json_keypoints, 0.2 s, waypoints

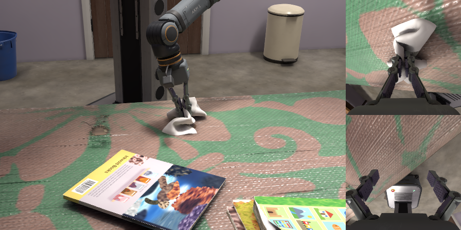R 605 12 137, 0 0 -100, 0 -100 0, 106. L 271 487 35, -13 24 -96, 48 -83 -27, 5. Camera 1167 1095 565, -72 -53 -45, -59 81 1
{"right": {"points": [605.2, 12.2, 257.2, 604.9, 74.9, 137.1, 604.8, -51.0, 137.4]}, "left": {"points": [287.1, 458.5, 150.3, 277.0, 476.8, 31.5, 265.1, 497.4, 38.3]}}

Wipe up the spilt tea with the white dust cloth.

{"right": {"points": [605.0, 12.2, 257.4, 604.8, 75.0, 137.2, 604.7, -51.0, 137.5]}, "left": {"points": [274.9, 436.7, 148.0, 264.6, 455.2, 29.3, 253.0, 475.3, 35.9]}}
